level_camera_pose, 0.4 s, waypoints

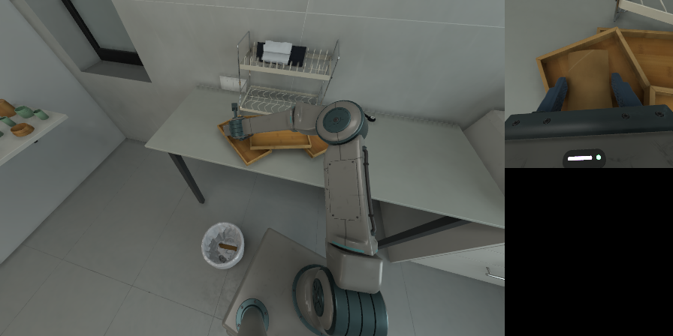R -90 577 648, -19 66 73, 96 -2 27, 65. Base. Head 29 55. Camera 1414, 0 82 58, 100 0 0
R477644412481566573596498527065 B500500500 E500500

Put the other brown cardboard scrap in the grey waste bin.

R478645412482567572596498526032 E499500
